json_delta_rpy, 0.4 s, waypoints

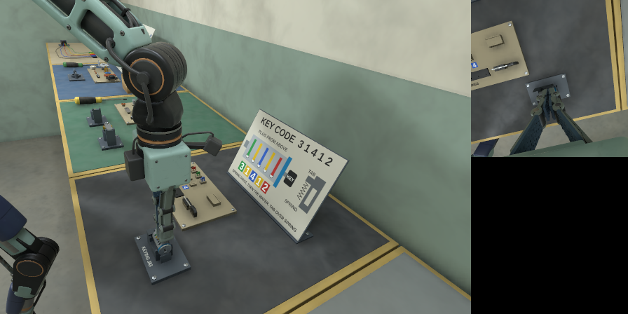R 614 -157 66, 0 1 -100, 50 -87 -1, 1. Camera 698 -536 437, 7 87 -49, 100 -3 9

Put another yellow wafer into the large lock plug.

{"arm": {"position": {"x": 0.0, "y": 0.0, "z": 2.0}, "rotation": {"roll": -0.4, "pitch": -0.1, "yaw": 0.0}, "grip": 0.11}}
